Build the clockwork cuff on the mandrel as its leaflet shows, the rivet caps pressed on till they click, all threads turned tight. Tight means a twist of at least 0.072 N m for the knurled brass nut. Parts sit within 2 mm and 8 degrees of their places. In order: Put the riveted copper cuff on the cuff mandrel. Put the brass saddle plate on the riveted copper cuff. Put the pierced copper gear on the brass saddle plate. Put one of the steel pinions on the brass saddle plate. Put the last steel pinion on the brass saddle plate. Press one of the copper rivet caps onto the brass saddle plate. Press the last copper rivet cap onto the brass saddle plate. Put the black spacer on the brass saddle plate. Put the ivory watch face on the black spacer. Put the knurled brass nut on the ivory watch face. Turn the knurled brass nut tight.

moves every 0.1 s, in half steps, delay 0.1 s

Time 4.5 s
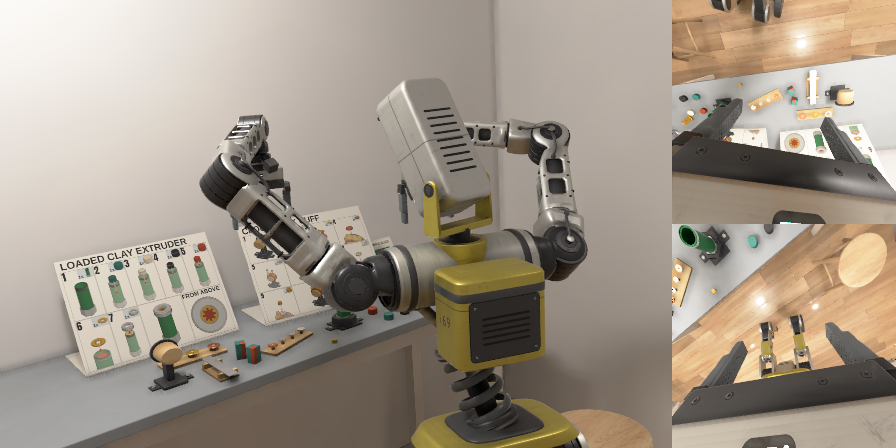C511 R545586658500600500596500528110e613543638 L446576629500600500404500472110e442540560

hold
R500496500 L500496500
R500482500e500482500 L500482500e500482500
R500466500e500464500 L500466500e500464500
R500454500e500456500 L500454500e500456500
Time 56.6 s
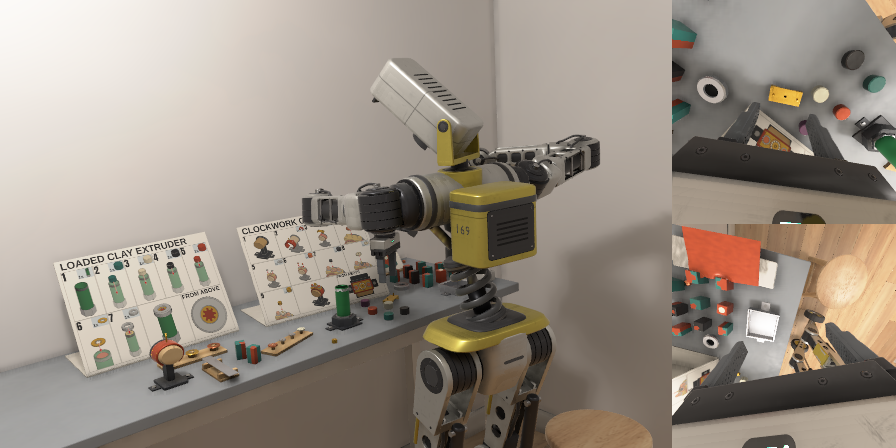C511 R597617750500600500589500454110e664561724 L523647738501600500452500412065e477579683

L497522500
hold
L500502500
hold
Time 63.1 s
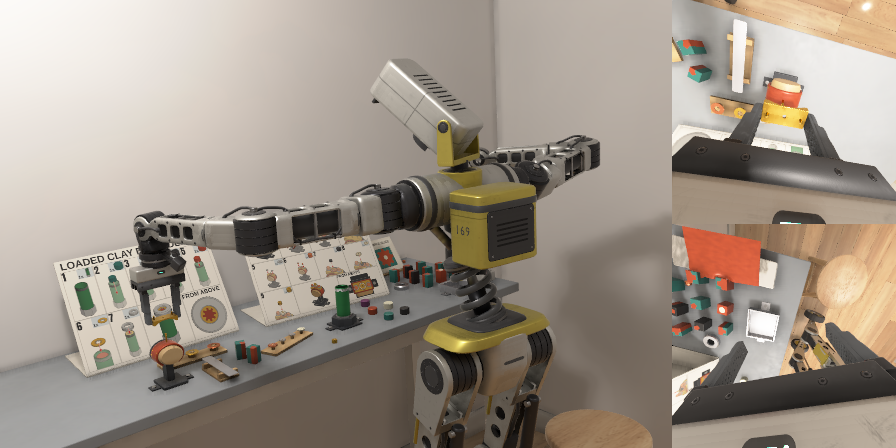C511 R597617750500600500589500454110e664561724 L386624618499600500420499440058e449570581

L500518503
L501538504
L501540504
L501530502
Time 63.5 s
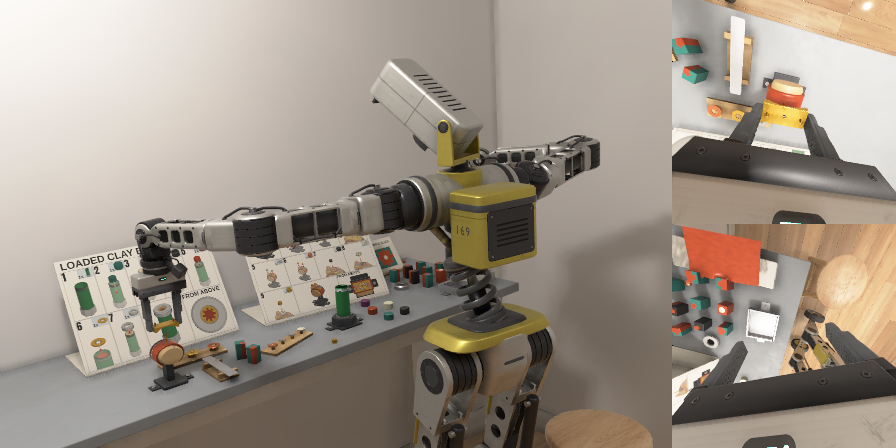C511 R597617750500600500589500454110e664561724 L386629618499600500420499440058e449570581

L501522502500500497500
L500516500
L500508500
hold
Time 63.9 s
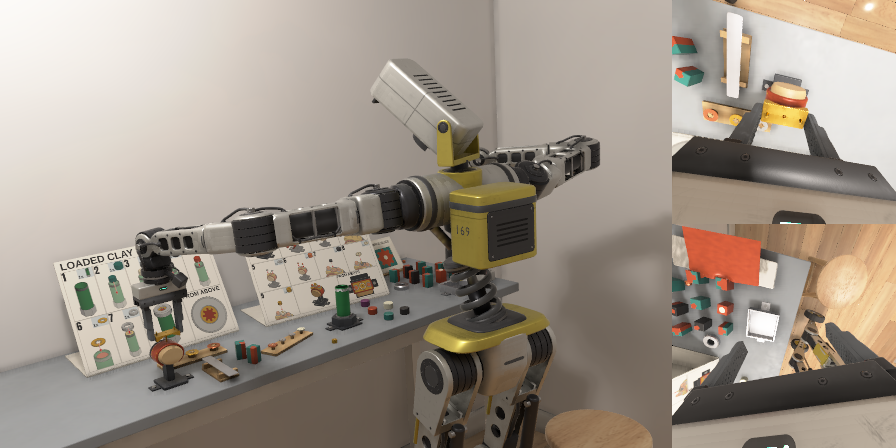C511 R597617750500600500589500454110e664561724 L386634618501600500420500440058e448570582

hold
hold
L499510498
L496520498
L497522500
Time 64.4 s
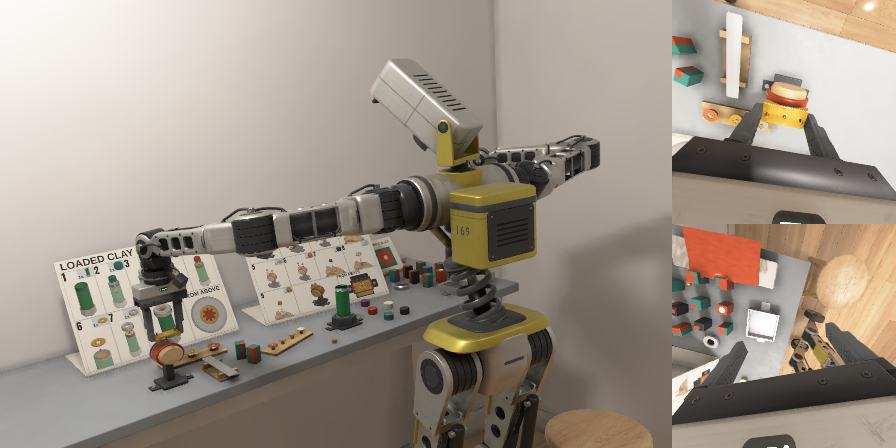C511 R597617750500600500589500454110e664561724 L386635618501600500420500440058e448570583

L497516500
L500508500
hold
hold
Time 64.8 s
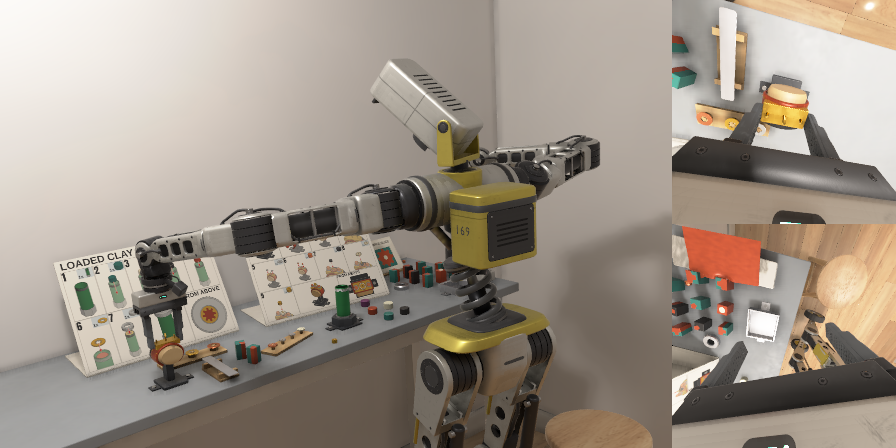C511 R597617750500600500589500454110e664561724 L386638618501600500420501441058e447571584

L500500500500498500510
L500500500500498500508
L500496500
L500478500
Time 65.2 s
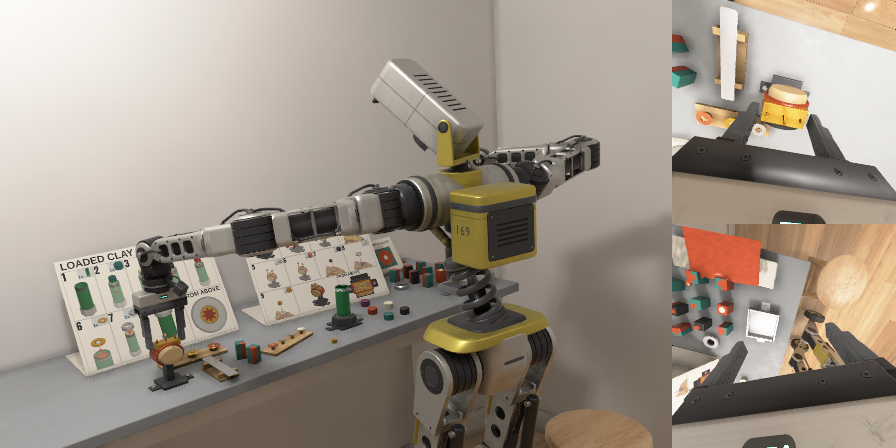C511 R597617750500600500589500454110e664561724 L386638618500600500420500440066e447571583

L500458500500502500496
L500448500500504500500
L501448502500506500496
L512460506500512500500
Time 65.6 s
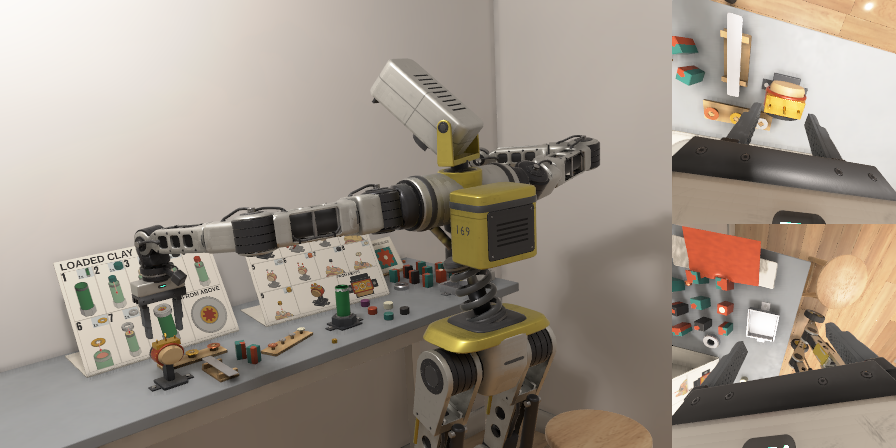C511 R597617750500600500589500454110e664561724 L386631618500600500419500441062e448570582

L526474516500518500496
L544488528500524500500
L561498538500530500496
L571500543500532500500
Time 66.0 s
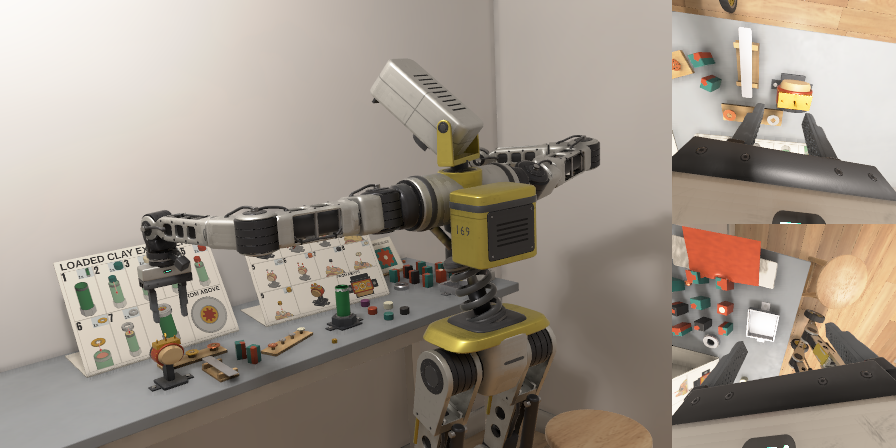C511 R597617750500600500589500454110e664561724 L391624622500600500412500452054e450569579

L575500548500534500496
L576500549499536498500
L576500549500536497496
L576500549500536497500
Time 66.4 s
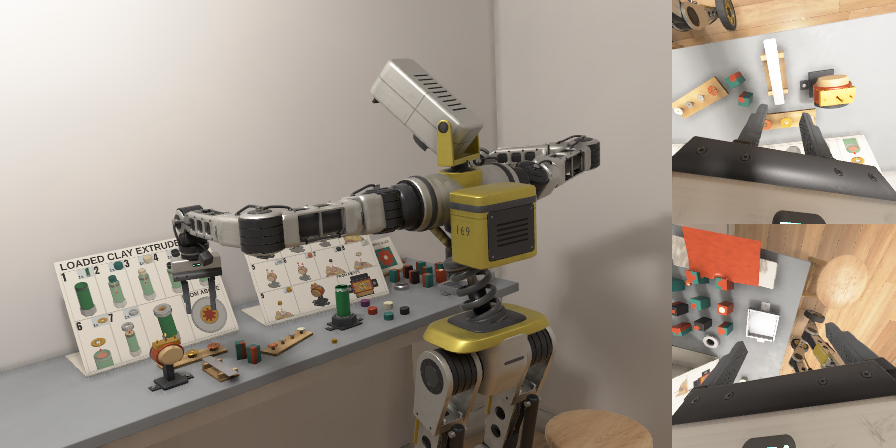C511 R597617750500600500589500454110e664561724 L408624632500600500403499476046e452568575

L575500548500536500496e496506501
L575502548500536500500e495508506
L574504546502534499500
L570510544500534497500
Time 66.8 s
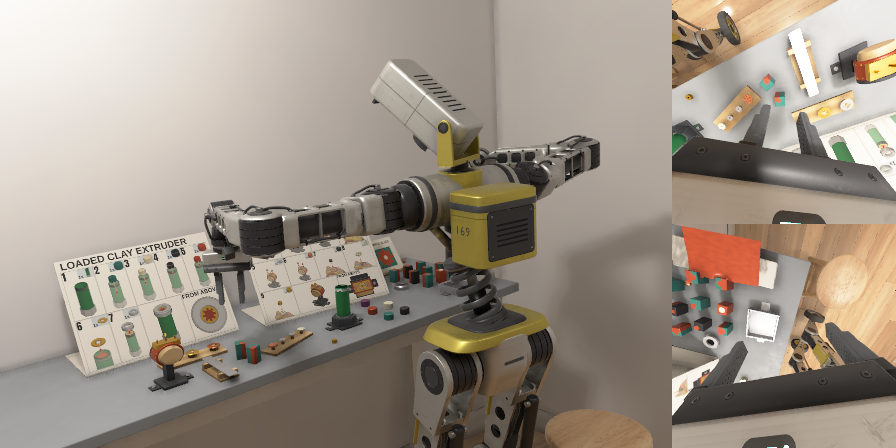C511 R597617750500600500589500454110e664561724 L424624642499600500400499504038e452569576

L565518540500536497500
L557532536500536500500
L545546530500534500500
L530562518500532500500
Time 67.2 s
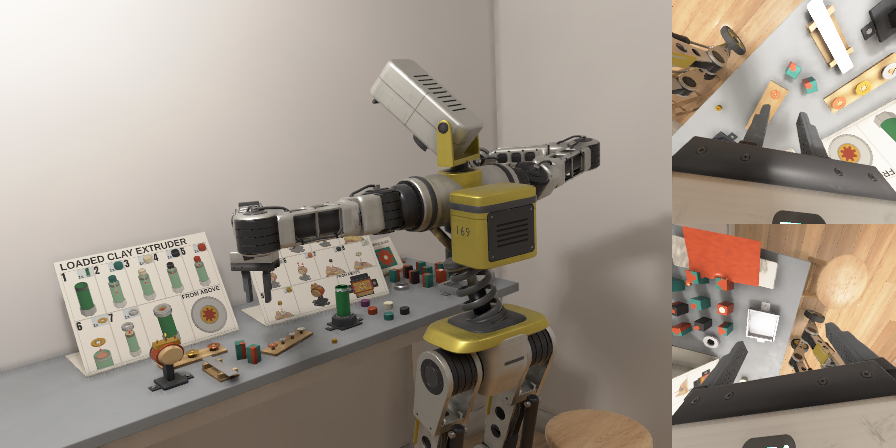C511 R597617750500600500589500454110e664561724 L439629651500600500405500530038e449570580

L514574510502528499500
L504572502502522499500
L500562500500518500500
L500544500500512500500
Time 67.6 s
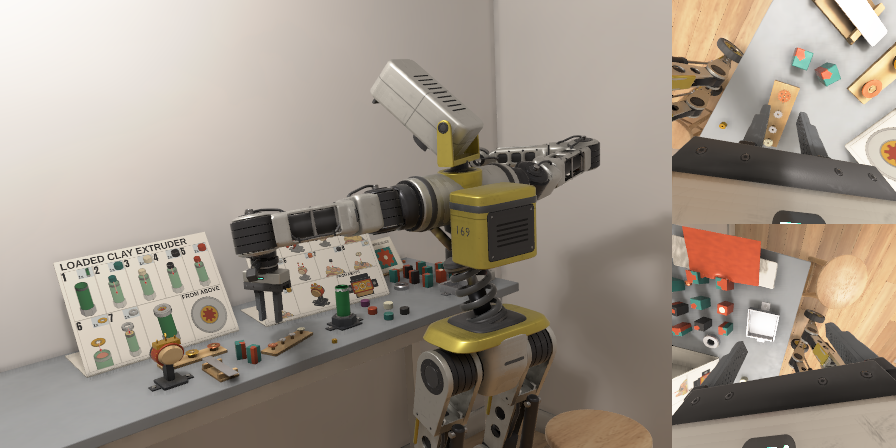C511 R597617750500600500589500454110e664561724 L443643654500600500413500550038e447571584

L500528500500506500500
L500512500
hold
hold
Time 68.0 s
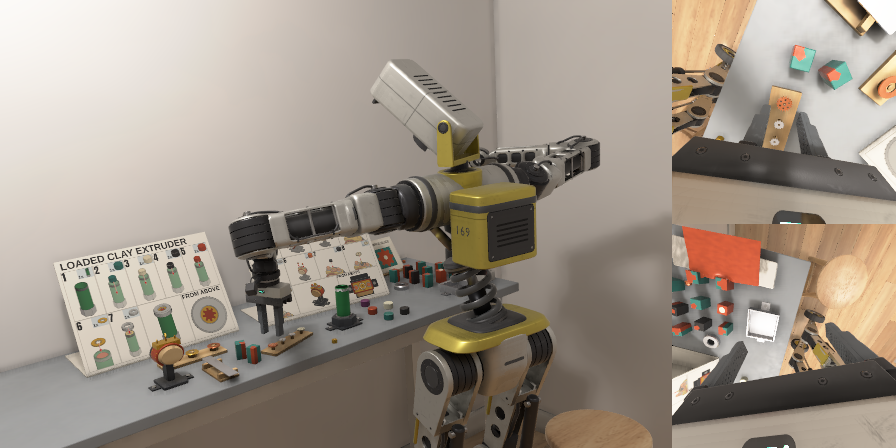C511 R597617750500600500589500454110e664561724 L443650654500600500417500555038e446572586

L498520497
L498538494
L499538496500502500500
L499526498
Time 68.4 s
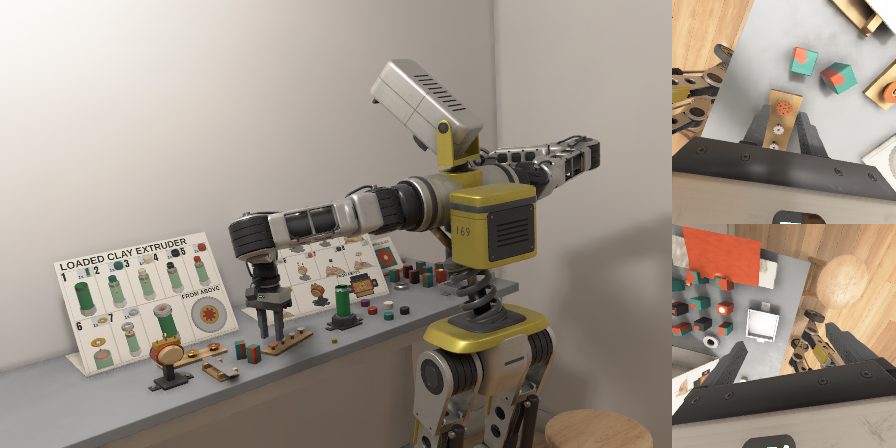C511 R597617750500600500589500454110e664561724 L443655653500600500416501555038e446573586

L500514500
hold
hold
L500500500500500500462
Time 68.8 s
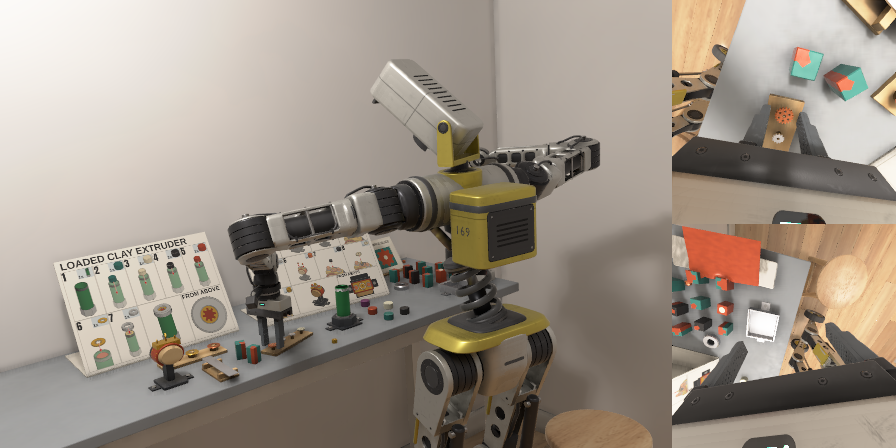C511 R597617750500600500589500454110e664561724 L442658653500600500417500556038e446574587

hold
hold
hold
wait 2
L500478500
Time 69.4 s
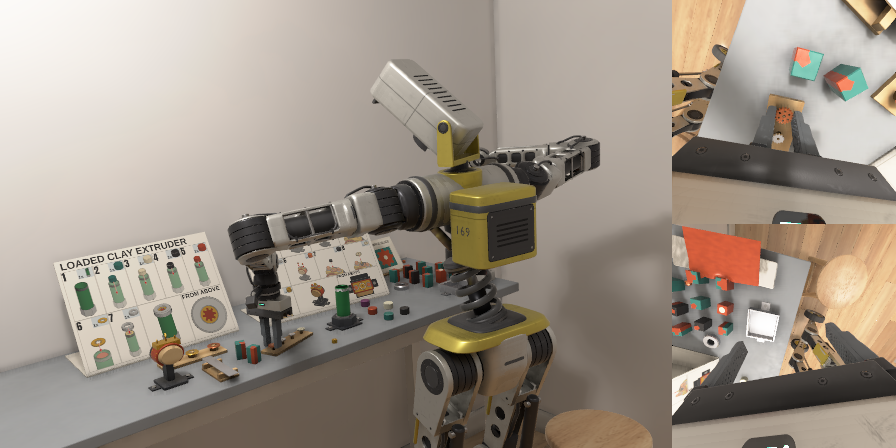C511 R597617750500600500589500454110e664561724 L442658653500600500417500556023e446574587

L500454500
L496434498500504500500
L491420494500508500500
L479412488500510500500
